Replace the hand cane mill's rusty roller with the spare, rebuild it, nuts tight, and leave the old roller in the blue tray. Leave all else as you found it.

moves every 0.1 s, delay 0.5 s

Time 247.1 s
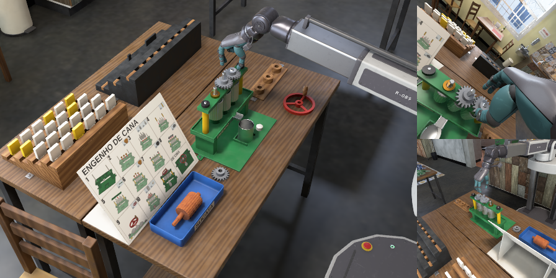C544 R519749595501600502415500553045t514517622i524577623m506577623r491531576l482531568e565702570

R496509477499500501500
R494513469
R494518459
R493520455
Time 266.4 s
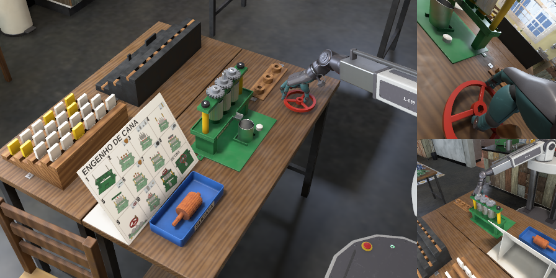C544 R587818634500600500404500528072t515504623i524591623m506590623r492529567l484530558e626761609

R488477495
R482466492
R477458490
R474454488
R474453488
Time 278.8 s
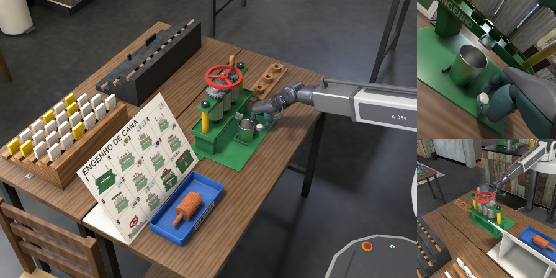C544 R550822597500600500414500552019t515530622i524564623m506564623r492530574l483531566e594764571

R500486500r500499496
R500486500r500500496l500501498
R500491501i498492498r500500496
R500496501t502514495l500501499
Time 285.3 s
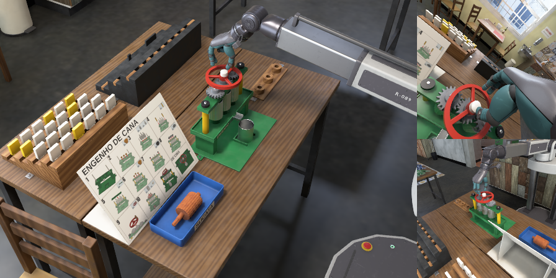C544 R509750599500600499414500552040t515520622i524575623m507575623r492530573l482531565e556703575

R499515502t500500501l500500503
Rl500500501
Rl500500501
Rt500499503
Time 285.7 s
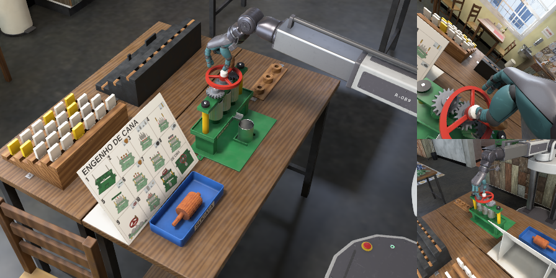C544 R508752599500600499415500552040t515520621i524575623m507575623r492531577l482532567e554705576

R499512501
R499504501502500502500
R500496501t500499503
R503492499
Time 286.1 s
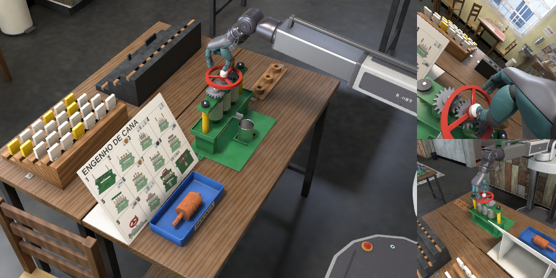C544 R508753599501600498415502552039t515521620i524575623m507575623r492532578l482532570e554706577

R507491497
R512494494t500501499
R515499492
R511506494
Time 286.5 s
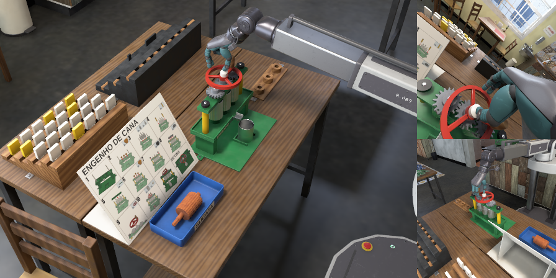C544 R508752599501600499415502552040t515520622i524575623m507575623r492532578l482532571e554705576

R505512498t500500499
R502516500
R501516501
R500510501
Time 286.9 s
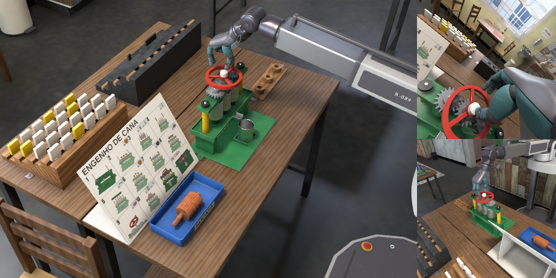C544 R511750597500600500415500552040t515520623i524575623m507575623r492532578l482532571e559703573

hold
hold
hold
Rt500503500i499497500m500497500
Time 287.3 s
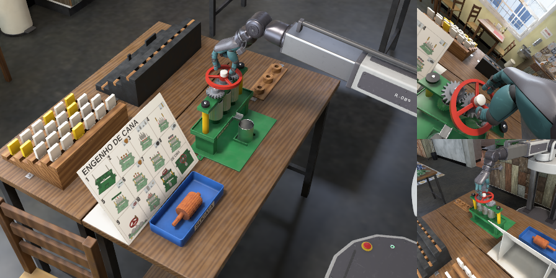C544 R514756596500600500415500552040t515520622i524575623m507575623r492532578l482532571e561708572

Rt500505500i499495500m500495500
hold
Rt500504500i500495500m500496500
Rt500504500i500495500m500496500
Rt500504500i500495500m500496500
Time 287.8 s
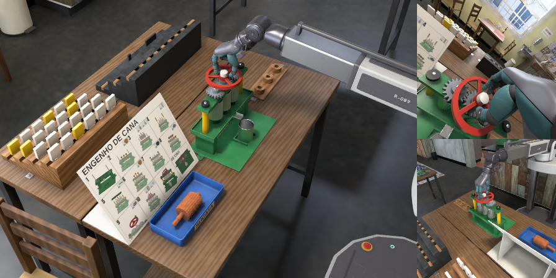C544 R514757596500600500415500552037t515521622i524574623m507573623r492532578l482532571e561709572

Rt500504500i500495500m500496500
Rt500504500i500495500m500496500
Rt500502500i500499500m500496500
Rt500499500m500495500
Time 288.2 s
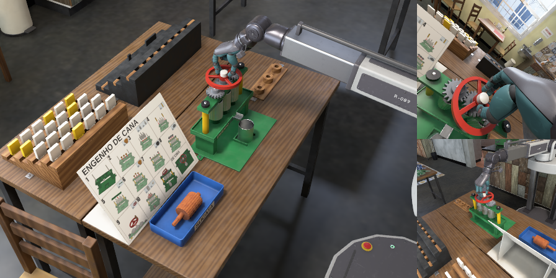C544 R514756596500600500415500552027t515526622i523568623m507568623r492532578l482532571e561709572

Rt500506498i500495499m500498499l501500500
Rt501515495i499491498m499495497r500499496l501500497
Rt501517494i499490498m499494497l502499496
Rt501516495r500499496
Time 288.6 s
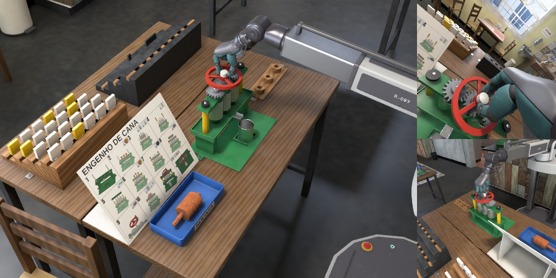C544 R514756596500600500415500552022t515528622i524565623m507563623r492532578l482532571e561709572

Rr500499496l502499496
Rm500494498r500499496l501499496
Rt502516495i498491498r500499496l501499496
Rr500499496l501499496
Rt502517494m500493497r500499496l501500497
R500499501i498490498r500499496l501500497
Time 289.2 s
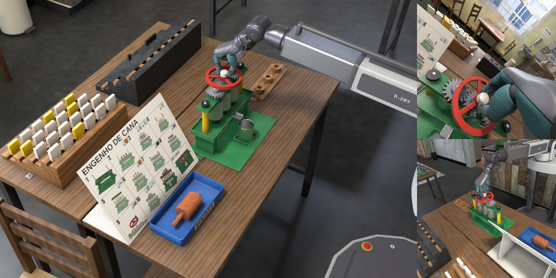C544 R514757596500600500415500552019t515530622i524564623m506563622r492530574l483531566e561709572

R500498501t502518494i498489498r500499496
R500497501r500499496l500501498
Rt502520492i499488497m499492496r500500496
Rt503521492l500501499
Rm500492497
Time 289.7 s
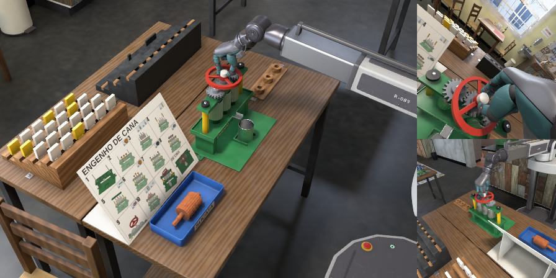C544 R514757596500600500415500552018t515530622i523564623m506563622r492529568l484530559e561709572

Rm500492497r499501498
R500498500t501511497i499494499m500496499r500500499
R500500500t499500500i499500500m499500500r500500501
Rt500499500
Ri500501500m500501500
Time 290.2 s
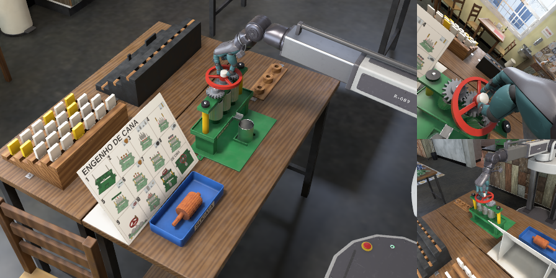C544 R514756596500600500415500552021t515528622i524565623m505564623r492529565l483531557e561709572

Rt500500499i500501500
Rt500499500i500501500m500502500
R501495501t500496500i500505500m500505500l500500501
R501484501t500492500i500509500m500509500r499501506l500500502
R504476498t500490500i500511500m500512500l500500509
R510473494t500489500i500511499m500512500l500500506
R518473490t500489500i500511499m500512500r500501503l500501506
R526475485t500489500i500511500m501512500r500501503
R532476481t500489500i500511500m501512500r500501503
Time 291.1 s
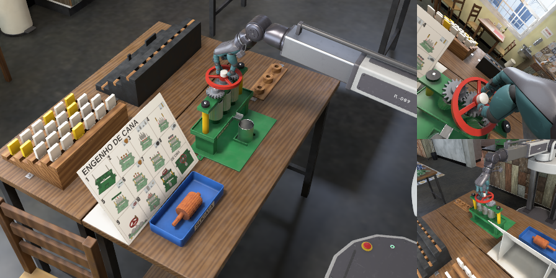C544 R514753596499600500415500552030t515524622i524570623m506569623r492529567l483531558e561706572

R534476480t500489500i500510499m500511500r500501503l500500502
R534477481t500489500i500510498m500511500r500501503l500500502
R531479482t500489500i500510497m500511500l500501502
R526482485t500489500i500510497m500510500l500501504
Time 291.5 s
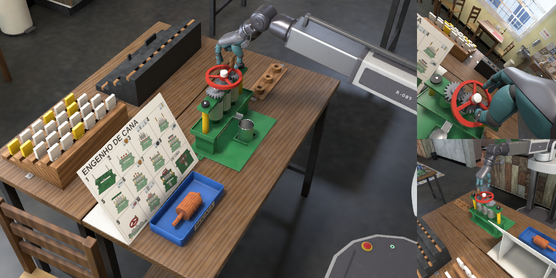C544 R520743592499600500415499552055t515512622i524582623m506582623r492530573l483531564e568696567

R519487490
R510493495
R504497498
hold
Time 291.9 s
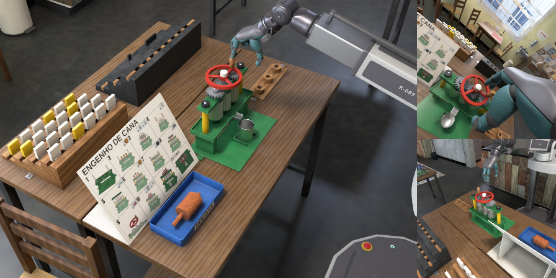C544 R534732583499600500415499552082t515499622i524595622m506597623r492531577l483531567e583688559

hold
hold
hold
hold
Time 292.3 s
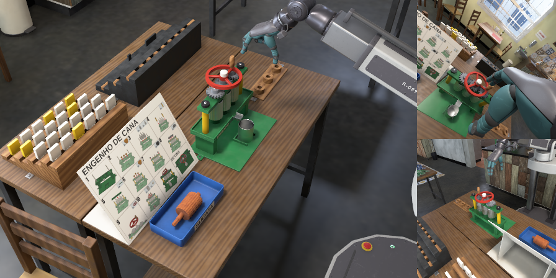C544 R542727579499600500415499552093t515490622i524603619m506605623r492532578l482532570e588685555

hold
hold
hold
hold
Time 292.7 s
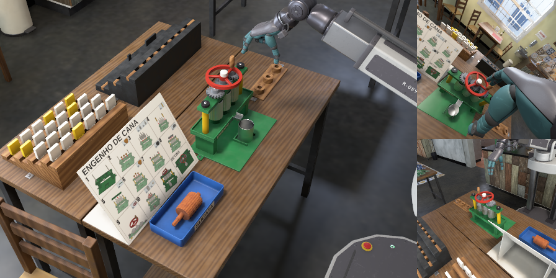C544 R542727579500600500415500552093t515490622i524604619m506605623r492532578l482532570e588685556

hold
hold
hold
hold
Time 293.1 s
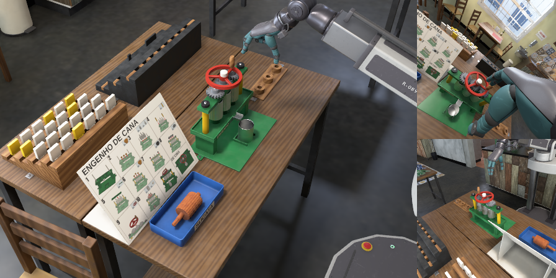C544 R542727579500600500415500552093t515490622i524604619m506605623r492532578l482532570e588685556

done
